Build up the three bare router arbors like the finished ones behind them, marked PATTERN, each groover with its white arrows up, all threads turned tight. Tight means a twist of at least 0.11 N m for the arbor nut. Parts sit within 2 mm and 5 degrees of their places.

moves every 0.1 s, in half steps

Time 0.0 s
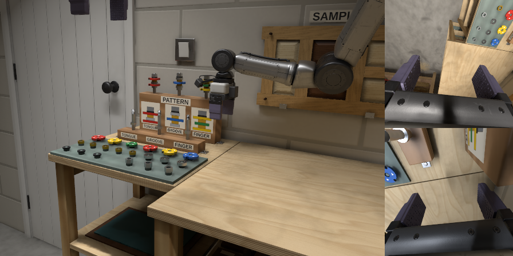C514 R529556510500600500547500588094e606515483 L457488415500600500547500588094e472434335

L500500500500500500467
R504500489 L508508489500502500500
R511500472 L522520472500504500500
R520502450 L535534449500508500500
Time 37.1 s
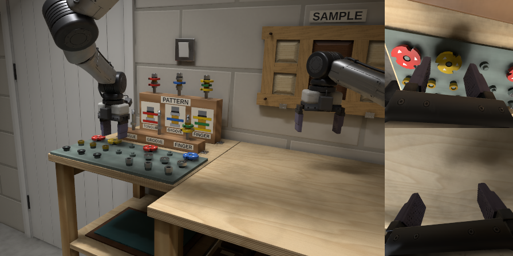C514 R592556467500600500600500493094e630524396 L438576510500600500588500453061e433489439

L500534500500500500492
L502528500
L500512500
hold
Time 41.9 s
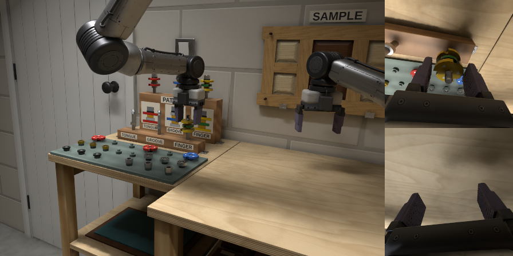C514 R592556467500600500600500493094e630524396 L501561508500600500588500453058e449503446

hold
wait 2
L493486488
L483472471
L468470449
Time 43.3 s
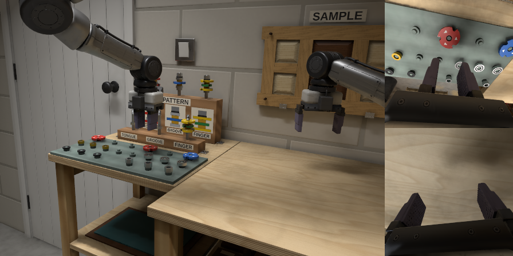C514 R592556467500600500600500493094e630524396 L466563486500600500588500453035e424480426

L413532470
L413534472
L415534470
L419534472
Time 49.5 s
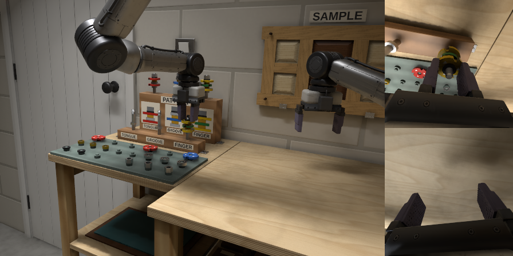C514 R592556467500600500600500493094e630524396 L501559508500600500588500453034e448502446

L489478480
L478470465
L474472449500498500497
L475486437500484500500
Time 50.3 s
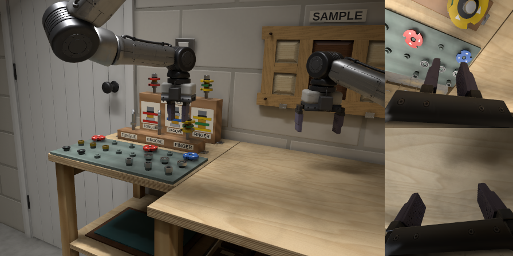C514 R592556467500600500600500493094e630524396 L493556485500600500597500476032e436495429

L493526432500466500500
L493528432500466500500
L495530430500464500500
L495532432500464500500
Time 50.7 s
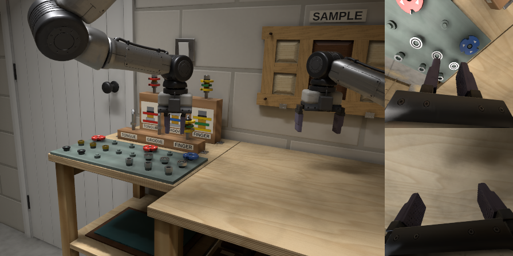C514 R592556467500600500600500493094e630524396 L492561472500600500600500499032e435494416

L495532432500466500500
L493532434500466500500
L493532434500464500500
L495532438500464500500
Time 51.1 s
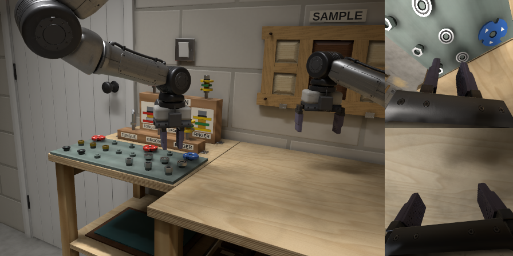C514 R592556467500600500600500493094e630524396 L490569456500600500596500529032e436493402

L495530444500466500500
L494524458500466500500
L497518470500468500500
L499510486500480500500
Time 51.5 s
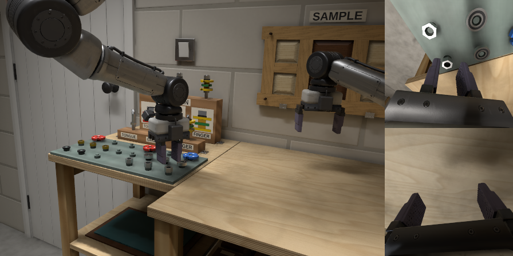C514 R592556467500600500600500493094e630524396 L489574447500600500586500550032e440493391

L500502496
hold
L500500500500500500500
L500504500
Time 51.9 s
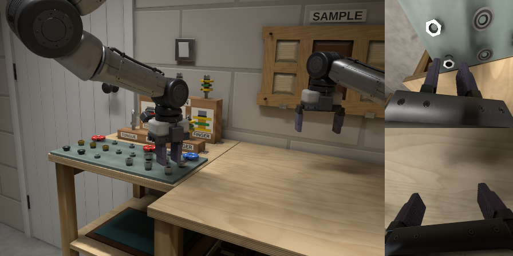C514 R592556467500600500600500493094e630524396 L489575446500600500583500555032e441493390

L500520500500502500500
L500534500500504500493
L500528500
L500514500
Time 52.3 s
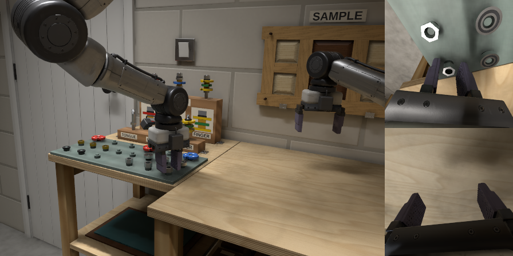C514 R592556467500600500600500493094e630524396 L489579446500600500584500554032e443495391

hold
hold
L500498500500500500486
L500500500
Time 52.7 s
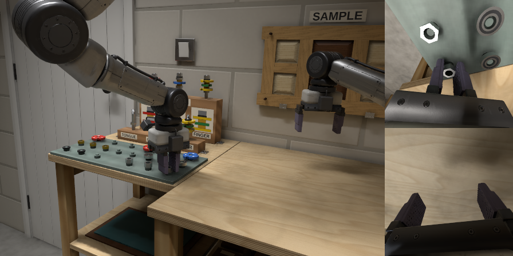C514 R592556467500600500600500493094e630524396 L489580446500600500584500554020e443495391

hold
hold
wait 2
L500484502500486500500
L500464504500472500500
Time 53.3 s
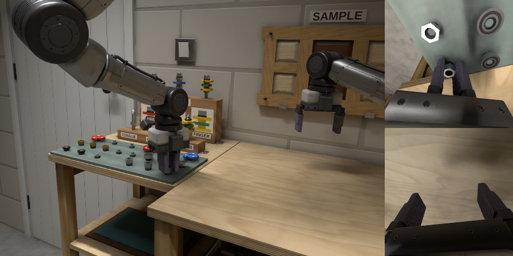C514 R592556467500600500600500493094e630524396 L489579446500600500582500557018e443495390

L503446514500466500500
L505432528500464500500
L508428546500466500500
L511432562500466500500
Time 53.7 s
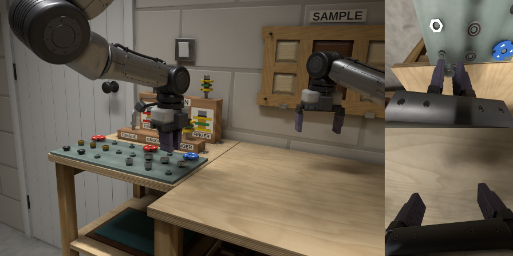C514 R592556467500600500600500493094e630524396 L490567450500600500567500575018e445496388

L513442573500466500500
L516452581500464500500
L516462585500466500500
L516470589500466502500e543552574
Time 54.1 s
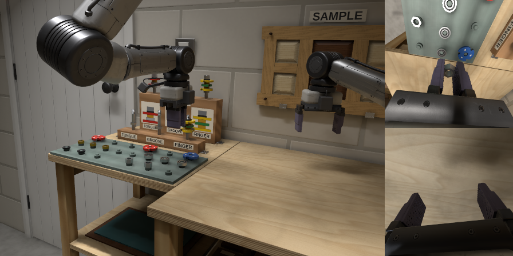C514 R592556467500600500600500493094e630524396 L493554469501600500542500591018e452506398

L518476591500466502500e546548580
L518482593500466500500
L518486593500466500500
L516490591500466500500
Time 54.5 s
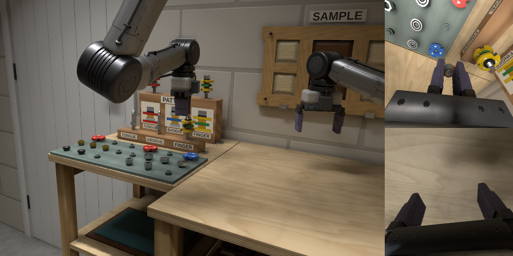C514 R592556467500600500600500493094e630524396 L497550489500600500517500599018e463516416

L516494587500466500500
L513498575502466500500
L511500558502466500500
L508502540500468500500
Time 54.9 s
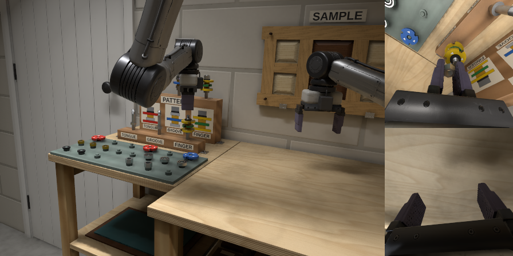C514 R592556467500600500600500493094e630524396 L500549504500600500494500600018e475520430

L505500520500480500500
L500500506
hold
hold
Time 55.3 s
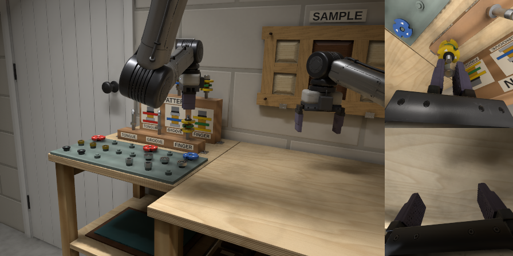C514 R592556467500600500600500493094e630524396 L501550508500600500482500598018e477521432

L500512500e494498498
L500524500e494498496
L500526498
L500522498
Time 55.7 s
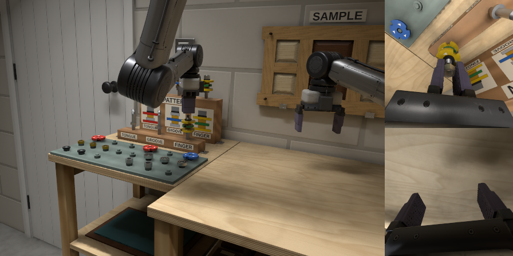C514 R592556467500600500600500493094e630524396 L501553508500600500482500598018e477521431

L500518500
L500514500
L500508500
hold
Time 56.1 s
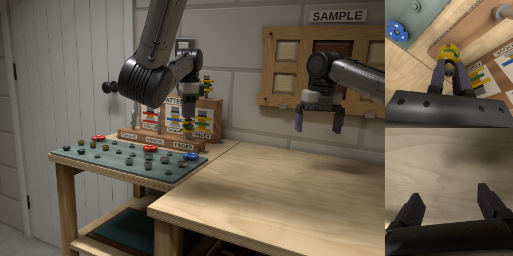C514 R592556467500600500600500493094e630524396 L501556508500600500482500598018e477521430

hold
L500502500500544500500
L500502500500590500500
L500502500500608500500
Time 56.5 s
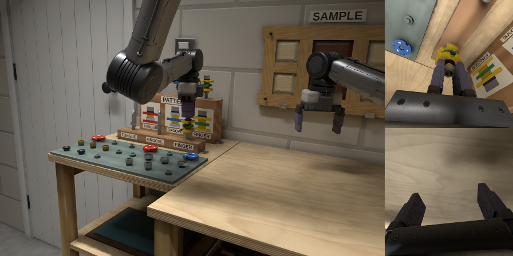C514 R592556467500600500600500493094e630524396 L501556508500600500515500599018e471519432

L500502500500608500500
L500502500500610500500e433460533
L500502500500610500500
L500502500500608500500
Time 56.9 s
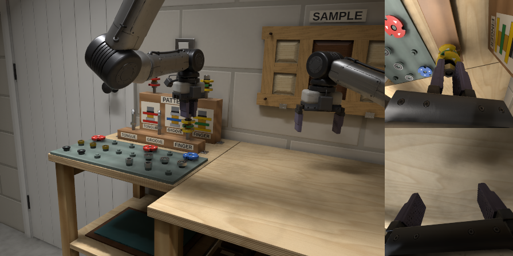C514 R592556467500600500600500493094e630524396 L501556508500600500587500549018e457511439

L500502500502608500500
L500502500500608500500
L500502500500608500500
L500502500500608500500
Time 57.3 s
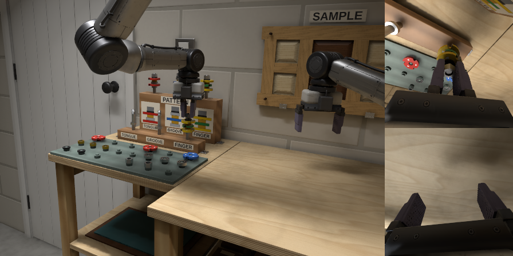C514 R592556467500600500600500493094e630524396 L501556508500600500598500481018e449503445

L500502500500610500500
L500502500500610500500
L500502500500608500500
L500502500500608500500
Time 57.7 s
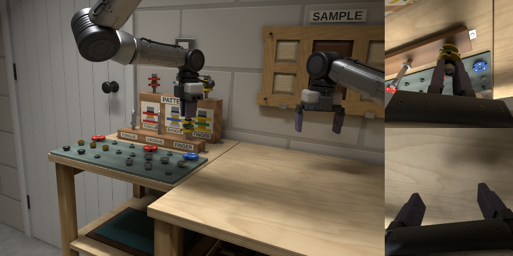C514 R592556467500600500600500493094e630524396 L501556508500600500544500410018e443495452

L500502500500608500500
L500502500500608500500
L500502500500610500500
L500502500500610500500
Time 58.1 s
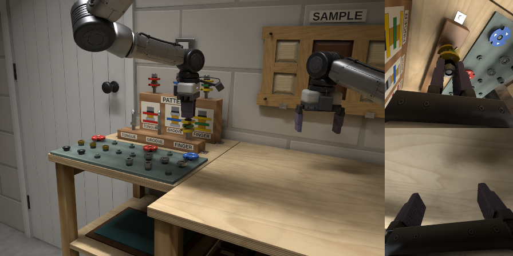C514 R592556467500600500600500493094e630524396 L501556508500600500465500406018e440489457

L500502500500608500500
L500502500500608500500
L500502500500600500510
L500502500500562500500
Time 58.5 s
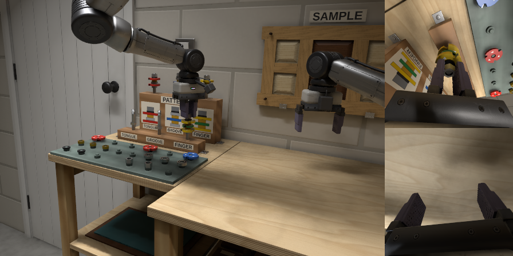C514 R592556467500600500600500493094e630524396 L501557508500600500411500455020e439484461

L500502500500522500500
hold
hold
hold
L500500500500454500500
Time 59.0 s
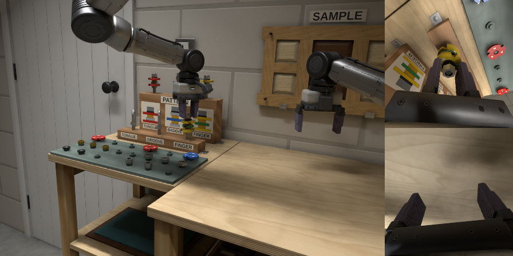C514 R592556467500600500600500493094e630524396 L501557508500600500409500459028e439484462

L500500500500408500500
L500500500500390500500
L500500500500388500500
L500500500500388500500
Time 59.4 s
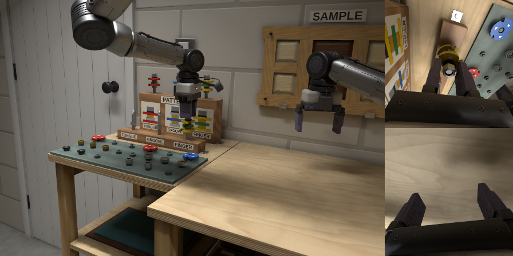C514 R592556467500600500600500493094e630524396 L501557508500600500472500404028e440488458

L500500500500388500500
L500498500500390500500
L500500500500390500500
L502500500500388500500
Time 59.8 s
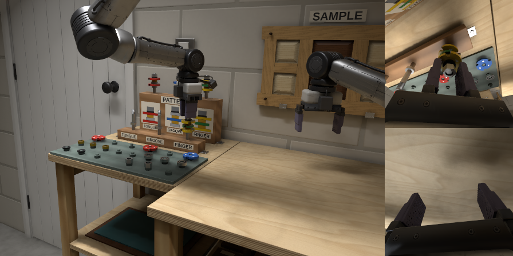C514 R592556467500600500600500493094e630524396 L501556508500600500543500410028e443494453

L500500500500388500500
L500500500500390500500
L500500500500390500500
L500502500500388500500
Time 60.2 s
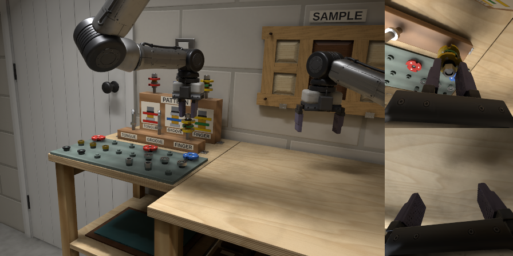C514 R592556467500600500600500493094e630524396 L501556508500600500598500482028e447501447

L500502500500388500500
L500500498500388500500
L502500500500390500500
L502500500500390500500
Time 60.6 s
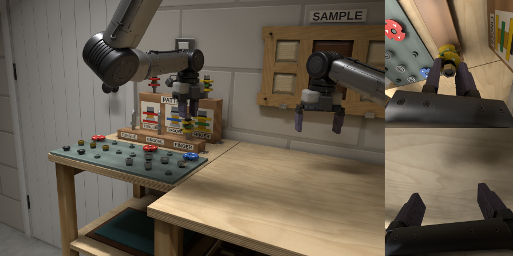C514 R592556467500600500600500493094e630524396 L501556508501600500579499561028e456509440

L500500500500390500500
L500500500500390500500
L500500500498396502500
L500500500498436502500
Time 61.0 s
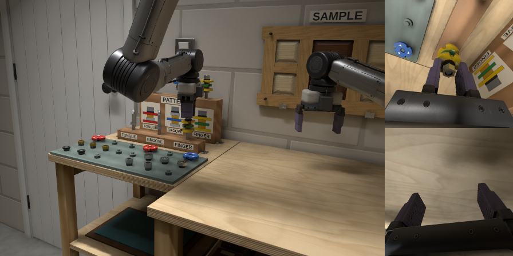C514 R592556467500600500600500493094e630524396 L501556508500600499514501599028e469518433

L500500500500478500500
hold
L502500500502500500483
hold
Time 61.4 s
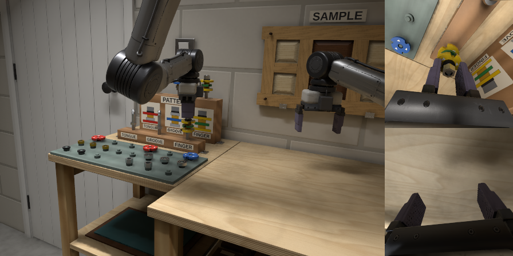C514 R592556467500600500600500493094e630524396 L501556508500600500510500600028e471518432

hold
hold
hold
hold
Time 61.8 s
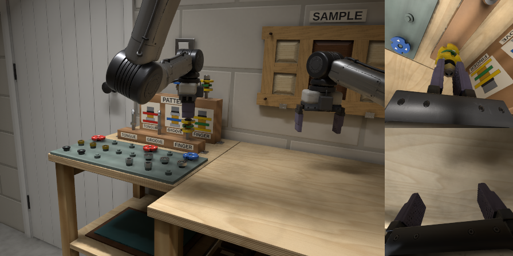C514 R592556467500600500600500493094e630524396 L501556508500600500510500600019e471518432

L500500500498508500500
L500500500500548500500
L500500500500588500490
L500500500500606500500
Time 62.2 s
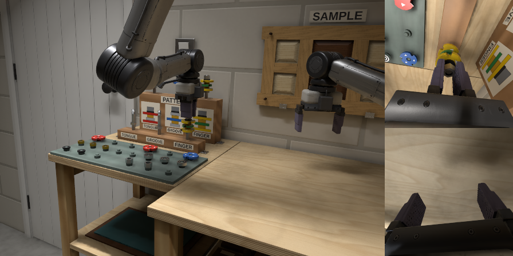C514 R592556467500600500600500493094e630524396 L501557508500600500543500590018e465516435

L500500500500612500500
L500500500500612500500
L500500500500610500500
L500500500500610500500
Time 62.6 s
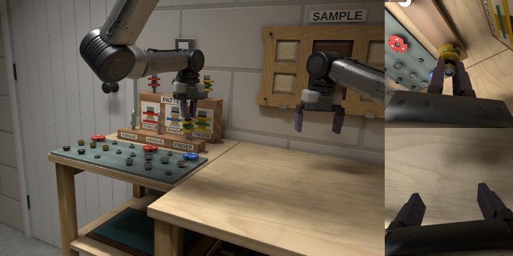C514 R592556467500600500600500493094e630524396 L501557508500600500596500529018e453507441

L500500500500612500500
L500500500500610500500
L500500500500610500500
L500500500500612500500
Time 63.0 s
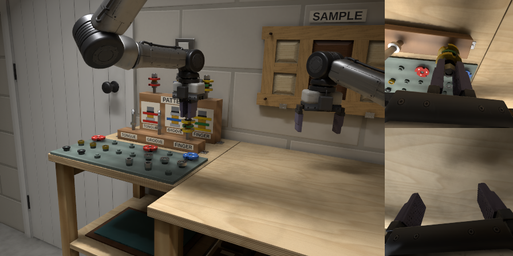C514 R592556467500600500600500493094e630524396 L501557508500600500586500448018e446499448

L500500500500612500500
L500500500500612500500
L500500500500610500500
L500500500500610500500
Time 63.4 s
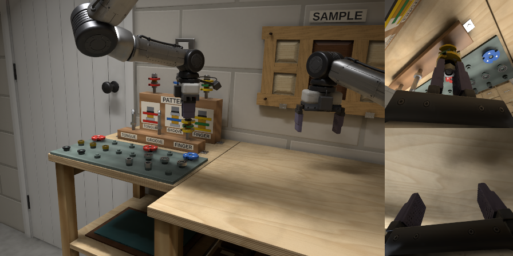C514 R592556467500600500600500493094e630524396 L501557508500600500509500400018e442492454

L500500500500612500500
L500500500500612500500
L500500500500612500500
L500500500500610500500
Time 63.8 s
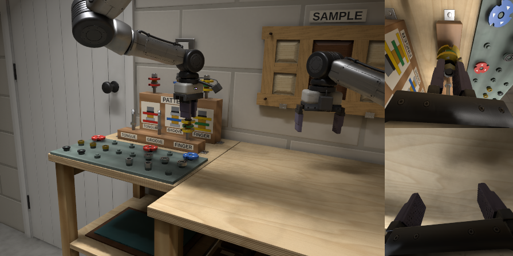C514 R592556467500600500600500493094e630524396 L501557508500600500431500427018e440487459

L500500500500604500510
L500500500500564500500
L500500500500522500500
hold
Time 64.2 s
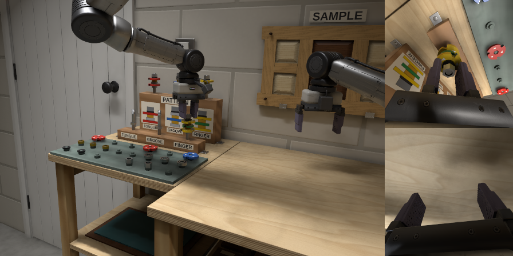C514 R592556467500600500600500493094e630524396 L501557508500600500409500459028e439484462

L500500500500500500500
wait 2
L500500500500454500500
L500500500500406500500
L500500500500390500500
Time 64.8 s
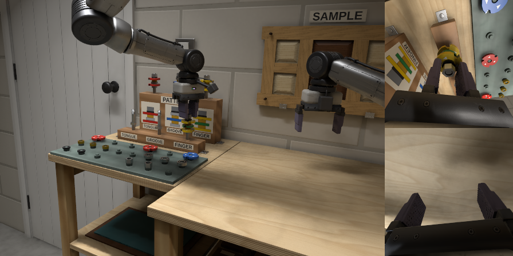C514 R592556467500600500600500493094e630524396 L501557508500600500428500431028e439486460

L500500500500390500500
L500500500500388500500
L502500500500388500500
L500500500500388500500
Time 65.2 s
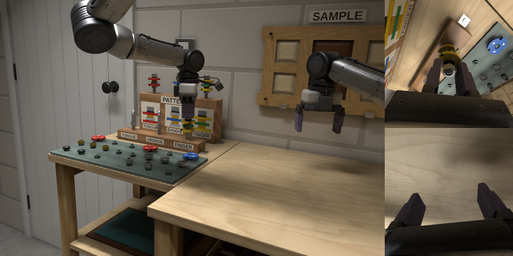C514 R592556467500600500600500493094e630524396 L501557508500600500503500400028e441491455

L500500500500390500500
L500502500500390500500
L500500500500388500500
L500500500500388500500
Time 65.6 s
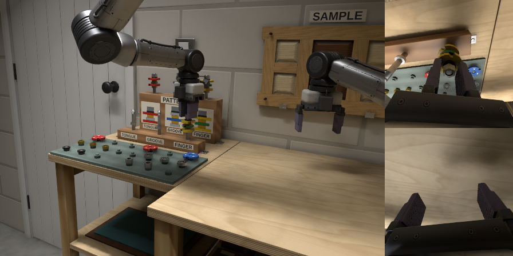C514 R592556467500600500600500493094e630524396 L501557508500600500576500435028e445497450

L500500500500390500500
L500502500500388502500
L500500500500390502500
L502500500500390500500
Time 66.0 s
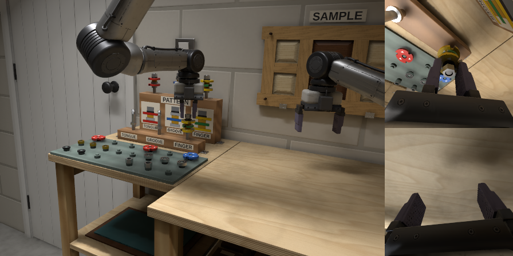C514 R592556467500600500600500493094e630524396 L501557508500600500599500513028e451505443

L500500500500388500500
L500500500500390500500
L500500500500390500500
L502502500500388500500
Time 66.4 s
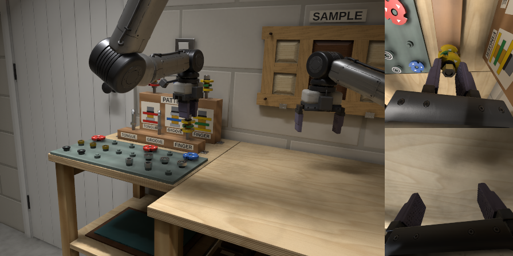C514 R592556467500600500600500493094e630524396 L500557508500600500565500576028e462514436

L502502500500396500500e557532473
L500500500500436502500
L498500500500478502500
hold
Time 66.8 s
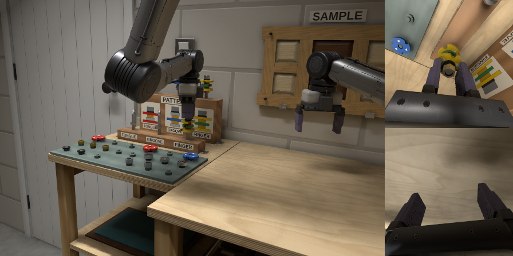C514 R592556467500600500600500493094e630524396 L500557508500600500510500600028e470518433

L500500500500502500483
hold
hold
hold
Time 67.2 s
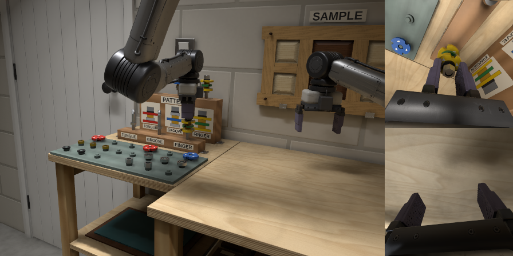C514 R592556467500600500600500493094e630524396 L500557508500600500510500599028e470518433

hold
hold
L500500500500506500500
L500500500500546500500
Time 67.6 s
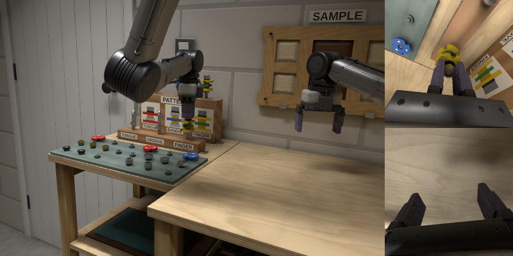C514 R592556467500600500600500493094e630524396 L500557508500600500512500599018e469518433

L502500500500588500500
L502500500500608500500
L500500500500610500500
L500500500500612500500
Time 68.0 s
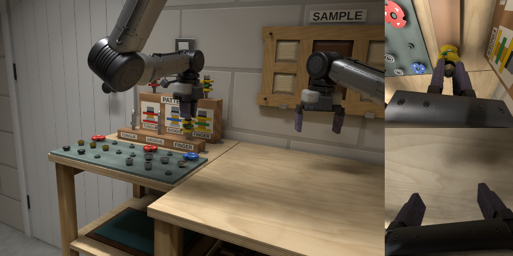C514 R592556467500600500600500493094e630524396 L501557508500600500576500565018e458511439

L500500500500610500500
L500500500500610500500
L500500500500610500500
L500500500500612500500
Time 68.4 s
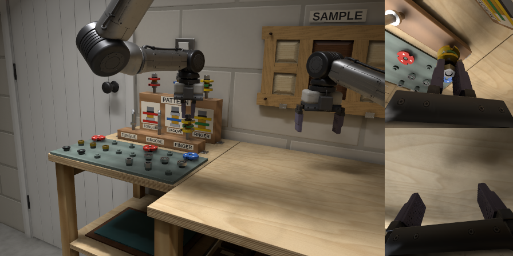C514 R592556467500600500600500493094e630524396 L501557508500600500599500487018e449503446

L500500500500612500500
L500500500500610500500
L500500500500610500500
L500500500500612500500
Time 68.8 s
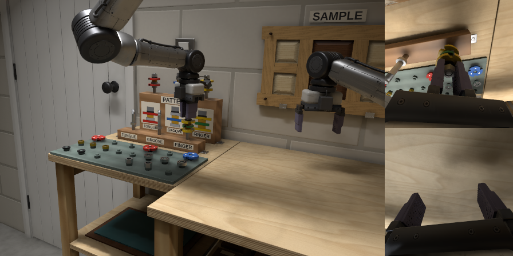C514 R592556467500600500600500493094e630524396 L501557508500600500566500425018e443495452

L498500500500612500500
L498500500500610500500
L498500500500610500500
L498500500500612500500
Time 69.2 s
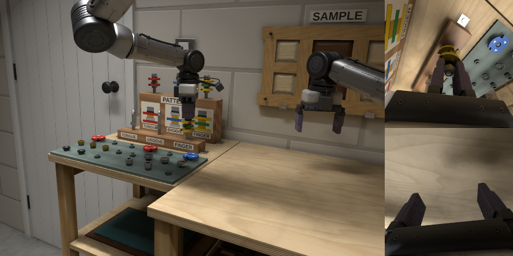C514 R592556467500600500600500493094e630524396 L501557508500600500477500403018e440489457

L498500500500612500500
L498500500500612500500
L498500500500604500510
L498500502500564500500
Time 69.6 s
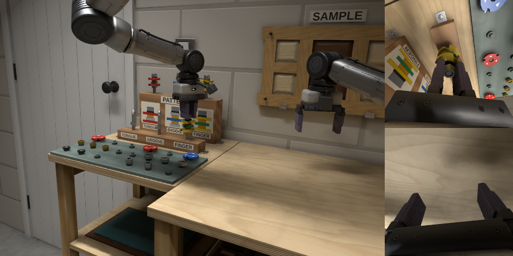C514 R592556467500600500600500493094e630524396 L501557508500600500413500450018e439484462

L498500502500522500500
hold
hold
L502500500
